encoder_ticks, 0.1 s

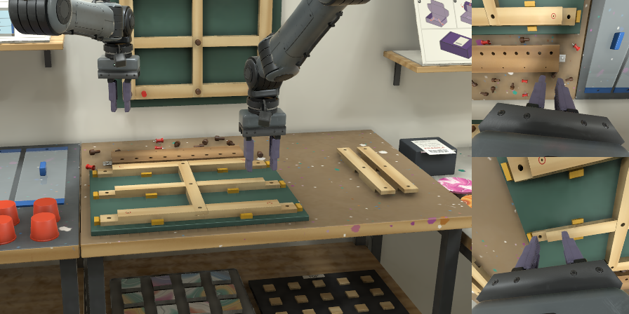R joints -46 6 -5 103 0 -56 13, 99 -239 70, 0 0 -100, 10 99 0, 45. L joints 4 -4 -32 78 6 -84 9, 394 24 143, -1 0 -100, 29 96 0, 22. Torso joints 786. Base. Camera -1294 260 608, 90 -28 -33, -30 -95 2
1519,2112,1987,3223,2053,1407,2200,45,2096,2006,1683,2933,2118,1098,2152,22,786,0,0,2048

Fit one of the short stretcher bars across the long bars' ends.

1525,2099,2128,3215,1884,1412,2232,45,2097,2006,1683,2932,2118,1098,2153,22,786,0,0,2048
